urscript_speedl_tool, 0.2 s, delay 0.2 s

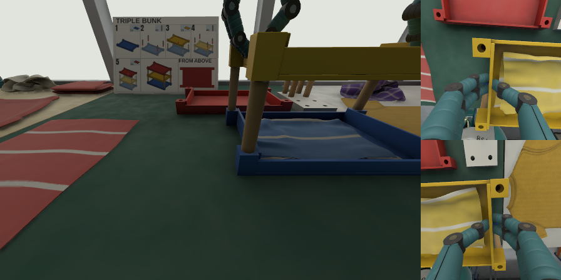R 318 -10 248, 0 100 -3, 100 0 1, 0, tips 0 -8 145, 12 8 146, -12 8 146. L 64 -9 247, 0 100 -3, 100 0 0, 0, tips 0 8 145, 12 -9 146, -12 -9 147. Base. Head 0 32. Camera 145, 0 53 85, 100 0 0

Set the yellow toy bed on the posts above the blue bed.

speedl(in_tool([0.000, 0.000, 0.004, 0.00, 0.00, 0.00]), a=5) # right
rq_move(255) # right
set_thumb([0.000, -0.046, 0.033]) # right
set_index([0.000, 0.036, 0.021]) # right
set_middle([0.000, 0.037, 0.022]) # right
speedl(in_tool([0.000, 0.000, 0.004, 0.00, 0.00, 0.00]), a=5) # left
rq_move(255) # left
set_thumb([0.000, 0.045, 0.025]) # left
set_index([0.000, -0.039, 0.019]) # left
set_middle([0.000, -0.039, 0.020]) # left
set_base([0.000, 0.000, 0.00])
set_head([0.00, 0.00])
